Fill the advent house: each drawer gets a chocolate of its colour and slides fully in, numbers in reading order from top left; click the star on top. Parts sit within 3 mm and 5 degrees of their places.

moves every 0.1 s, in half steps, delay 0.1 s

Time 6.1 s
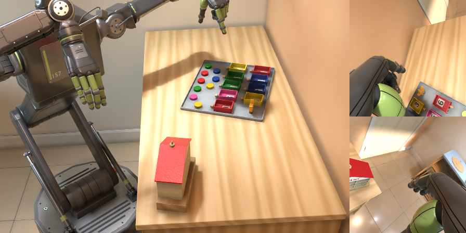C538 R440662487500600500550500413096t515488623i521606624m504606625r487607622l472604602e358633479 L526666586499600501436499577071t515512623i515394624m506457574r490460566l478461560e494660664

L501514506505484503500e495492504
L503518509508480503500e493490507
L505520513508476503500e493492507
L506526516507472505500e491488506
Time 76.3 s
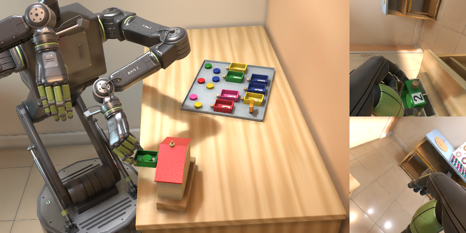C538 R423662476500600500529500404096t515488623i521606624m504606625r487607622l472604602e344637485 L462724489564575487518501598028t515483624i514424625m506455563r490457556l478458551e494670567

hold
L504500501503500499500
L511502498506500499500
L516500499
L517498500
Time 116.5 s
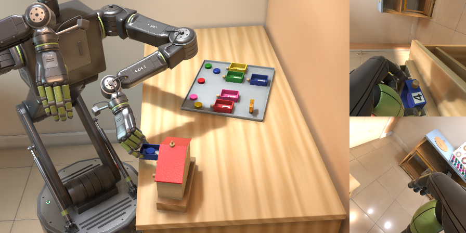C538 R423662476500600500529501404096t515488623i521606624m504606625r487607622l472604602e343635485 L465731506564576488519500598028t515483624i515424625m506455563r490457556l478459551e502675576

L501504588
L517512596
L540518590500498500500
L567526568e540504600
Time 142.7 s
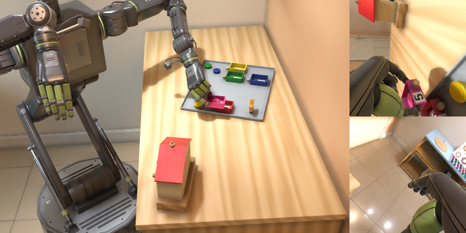C538 R423662477500600500529500404096t515488623i521606624m504606625r487607622l472604602e344636485 L519735573562577484525500597028t515483624i514423625m507455563r490458557l478458551e493677675

L451492413498498499500
L438494407
L426496403500498500500
L415494405500498500500e561476340
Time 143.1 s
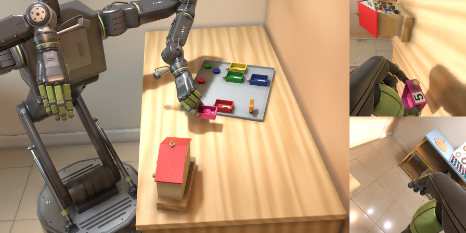C538 R423662477500600500529500404096t515488623i521606624m504606625r487607622l472604602e344636485 L508734555563576485523500597028t515483624i514423625m507455563r490458557l478458551e509672649

L408492411
L404494417498498499500
L402496423e504506338
L405494430499498502500e486502347
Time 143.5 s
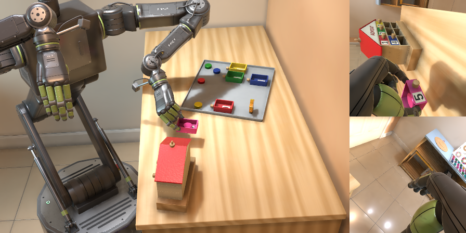C538 R423662477499600500529500404096t515488623i521606624m504606625r487607622l472604602e344635485 L489733536564576486522500598028t515483624i514423625m507455563r490458557l478458551e515671613

L410492433e472504360
L419494435500498500500e463506373
L428494436t500477495r500499499
L437496433
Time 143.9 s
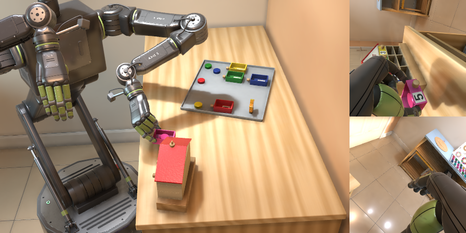C538 R423662477500600500529500404096t515488623i521606624m504606625r487607622l472604602e343635485 L471733521564576487520500598028t515483624i514423625m507455563r490458557l478458551e507672586

L448494428500498500500
L457494422e450500425
L463494416
L477494414498500499500
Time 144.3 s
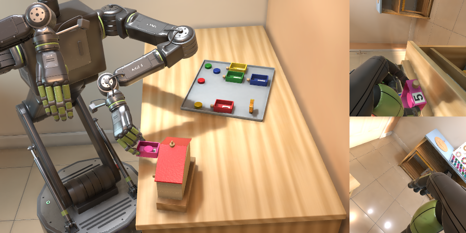C538 R423662476500600500529500404096t515488623i521606624m504606625r487607622l472604602e344635485 L460732504564576489519499598028t514483624i515423625m507455563r490457556l478458551e497673569

L494496421
L516496445t503477495
L531496473499500502500
L526498491
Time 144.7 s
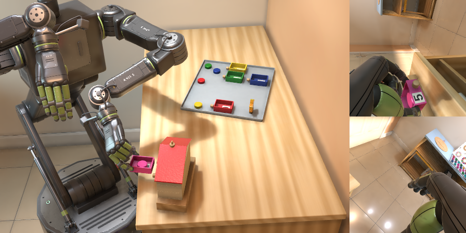C538 R423662476500600500529501404096t515488623i521606624m504606625r487607622l472604602e344635485 L460732489564576489518499598028t514483624i515423625m507455563r490457556l478458551e493674565

L510498500
L502498504498500499500
L501496503
hold
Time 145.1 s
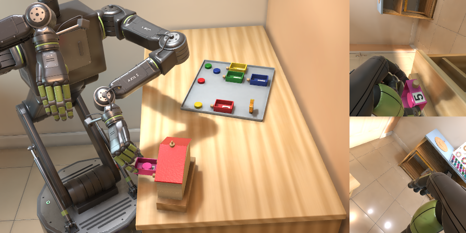C538 R423662477500600500529500404096t515488623i521606624m504606625r487607622l472604602e343635485 L462732489564576489518500598028t514483624i515423625m507455563r490457556l478458551e493674565

L509494501
L518494502499502497500
L519494501e507490507
L516498501
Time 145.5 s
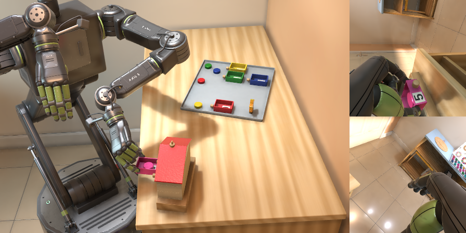C538 R423662476500600500529500404096t515488623i521606624m504606625r487607622l472604602e343635485 L464731489565575488519499598028t514483624i515423625m507455563r490457556l478458551e494673567

L514498500
L514498500
hold
L503498502
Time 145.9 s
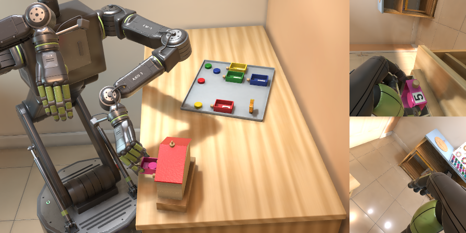C538 R423662476500600500529500404096t515488623i521606624m504606625r487607622l472604602e343635485 L467731488565575488519499598028t514483624i515423625m507455563r490457556l478458551e495672568

hold
hold
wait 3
L499498504
hold
